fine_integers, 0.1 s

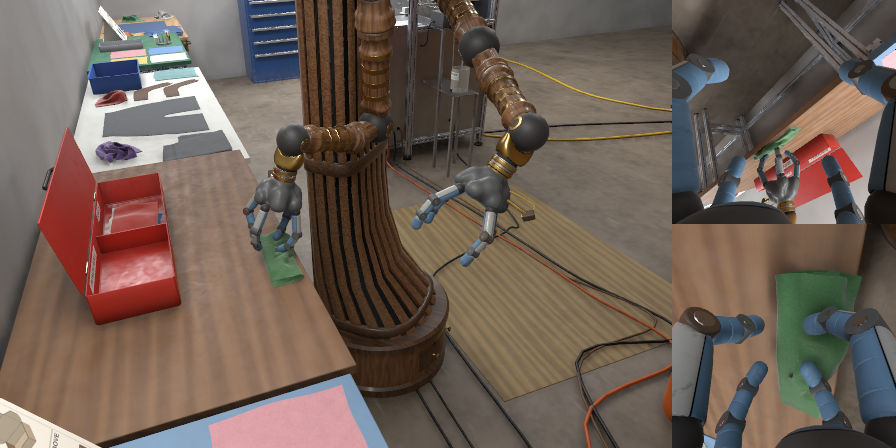R -58 -601 893, -22 -22 -95, 97 -2 -22, 68, tips 0 -44 179, 43 -1 179, 0 44 179, -43 0 179. L 406 -547 991, -44 -40 -81, 70 -72 -2, 160, tips 0 89 179, 90 0 179, 0 -90 179, -90 0 179. Base. Camera 643 -1505 1599, -41 76 -51, 89 46 -3
-5809,-60050,89283,21895,21949,-5034,6778,0,-4360,17890,4343,-68,17865,-45,4378,17854,-4334,-2,17870,40593,-54662,99059,25935,10609,-8572,15971,0,8942,17854,8956,9,17894,0,-8989,17872,-9010,-4,17906,0,0,0

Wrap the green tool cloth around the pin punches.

-5331,-59574,89126,21866,21923,-5306,6905,0,-4379,17897,4643,132,17965,54,4481,17953,-4371,-3,17881,40614,-54627,99048,25932,10601,-8570,15949,0,8957,17851,9019,9,17837,0,-8939,17846,-9023,-4,17850,-5,-1,1
